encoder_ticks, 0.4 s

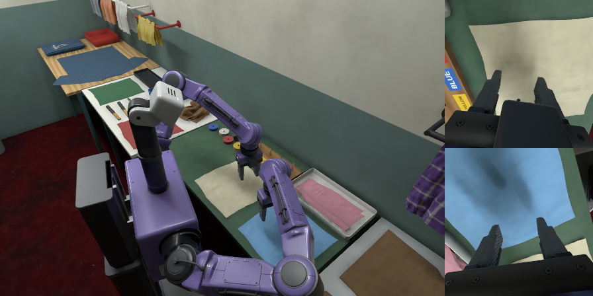R joints 117 43 81 119 -35 -108 22, 400 -106 78, 2 0 -100, -100 5 -2, 55. L joints 153 24 42 116 -19 -74 -17, 411 104 77, 1 0 -100, -100 5 -1, 55. Torso joints 544. Base. Camera 45 -634 887, 25 73 -63, 94 -35 -3
3377,2534,2971,3399,1652,821,2295,55,3794,2320,2526,3372,1830,1201,1852,55,544,0,0,2048

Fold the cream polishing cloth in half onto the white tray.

3385,2497,2963,3431,1649,865,2363,55,3813,2369,2503,3429,1802,1205,1821,55,544,0,0,2048
